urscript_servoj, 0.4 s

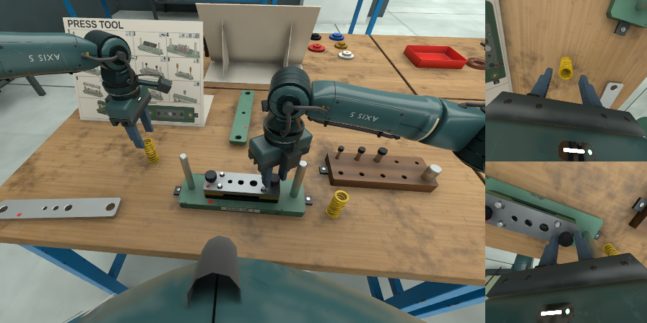R joints 76 34 -80 111 -100 96 53, 408 -103 932, 0 0 -100, 38 -93 0, 31. L joints 104 30 -119 73 -72 73 -62, 564 205 943, 0 0 -100, -98 17 0, 52. Torso joints 400. Base. Head -5 48. Camera 108 -7 1326, 67 -6 -74, -9 -100 0
servoj([1.3186, 0.5973, -1.3889, 1.9312, -1.7533, 1.6747, 0.9169]) # right
rq_move(183) # right
servoj([1.8103, 0.5157, -2.0734, 1.2747, -1.2503, 1.2734, -1.0877]) # left
rq_move(135) # left
set_torso([0.400])
set_base([0.000, 0.000, 0.0000])
set_head([-0.0875, 0.8367])

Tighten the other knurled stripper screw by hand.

servoj([1.3532, 0.6015, -1.4300, 1.9300, -1.7312, 1.6467, 0.0129]) # right
set_base([0.000, 0.000, 0.0003])
